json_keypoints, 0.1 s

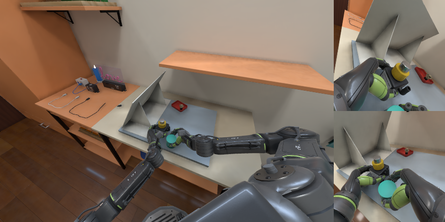R 409 -213 64, 35 53 -77, 84 -55 -1, 52, tips 15 15 124, 24 81 125, 6 82 125, -10 40 63, -21 39 57. L 507 -187 56, 46 -78 -42, -86 -51 1, 60, tips 15 -10 124, 24 -86 125, 6 -85 126, -10 -43 56, -22 -42 51. Base. Head -25 42. Camera 97 -38 608, 67 -31 -67, -42 -91 0
{"right": {"points": [367.5, -276.8, 156.8, 379.0, -193.0, 64.4, 439.0, -232.4, 64.0], "thumb": [15.1, 14.8, 124.3], "index": [23.7, 81.4, 125.4], "middle": [6.0, 81.6, 125.0], "ring": [-9.7, 40.2, 63.2], "little": [-21.0, 38.9, 57.1]}, "left": {"points": [451.7, -93.3, 106.0, 472.7, -207.5, 55.9, 541.6, -166.3, 55.2], "thumb": [15.2, -10.5, 124.4], "index": [24.0, -86.2, 125.1], "middle": [6.4, -85.4, 125.5], "ring": [-10.3, -43.1, 55.9], "little": [-22.2, -41.7, 50.6]}, "base": [0.0, 0.0, 0.000], "head": [-0.432, 0.736]}

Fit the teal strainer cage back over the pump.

{"right": {"points": [367.6, -277.1, 170.6, 385.5, -197.4, 78.1, 432.8, -228.5, 77.9], "thumb": [16.2, 34.7, 121.3], "index": [22.9, 69.6, 124.4], "middle": [6.2, 70.8, 123.1], "ring": [-9.7, 40.2, 60.2], "little": [-20.1, 39.4, 55.0]}, "left": {"points": [452.0, -93.1, 106.0, 479.4, -203.6, 55.8, 535.7, -169.9, 55.2], "thumb": [20.6, -57.6, 110.3], "index": [21.4, -61.3, 121.3], "middle": [5.6, -60.8, 119.3], "ring": [-10.6, -42.5, 55.7], "little": [-21.9, -41.7, 50.5]}}
